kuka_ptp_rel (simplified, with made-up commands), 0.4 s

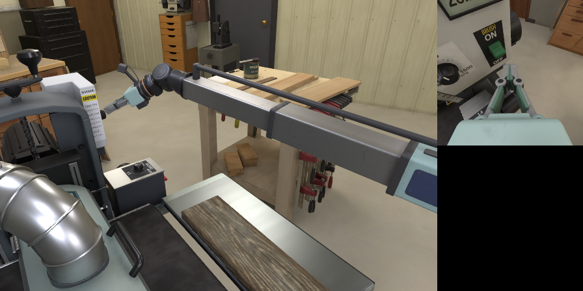R joints -14 95 270 285 48 -50 124, 1149 413 1117, 53 72 -45, 81 -59 0, 0. Torso joints 633. Base. Camera 133 688 1497, 72 -51 -47, -59 -81 -2

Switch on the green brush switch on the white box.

PTP_REL {A1 -0.98, A2 -0.27, A3 2.0, A4 1.9, A5 -0.48, A6 0.90, A7 0.61}
